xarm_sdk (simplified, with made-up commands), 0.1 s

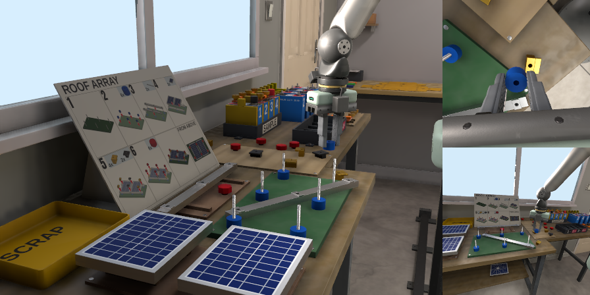R 266 -339 918, 0 -1 -100, -73 69 0, 26. Base. Camera 1380 -127 1197, -88 -39 -26, -40 91 -1
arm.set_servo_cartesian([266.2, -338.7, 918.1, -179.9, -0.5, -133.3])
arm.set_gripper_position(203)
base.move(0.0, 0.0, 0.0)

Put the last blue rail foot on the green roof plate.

arm.set_servo_cartesian([310.4, -320.6, 923.7, -179.9, -0.2, -131.1])
arm.set_gripper_position(126)
base.move(0.1, 0.0, 0.0)
